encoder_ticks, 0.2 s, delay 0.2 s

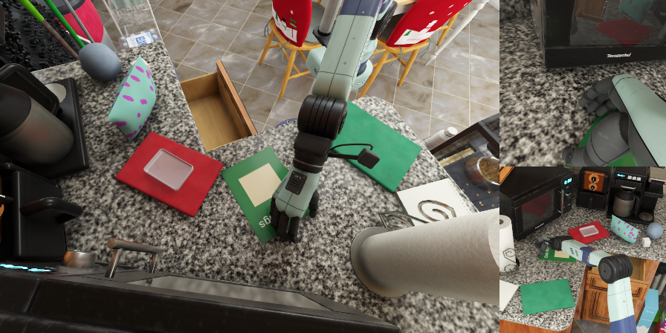R joints 62 41 17 73 4 17 17, 546 -541 954, 46 9 -88, 40 -91 12, 60, tips 16 10 125, 21 84 126, 4 84 125, -12 85 122, -27 87 109. Camera 567 -695 1457, -36 18 -92, 39 92 3
2749,2520,2244,2882,2088,2242,2246,60,16,10,125,21,84,126,4,84,125,-12,85,122,-27,87,109

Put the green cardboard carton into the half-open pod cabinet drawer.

2918,2467,2363,3003,2120,2216,2136,60,15,10,125,21,84,126,4,84,125,-12,85,122,-27,87,109
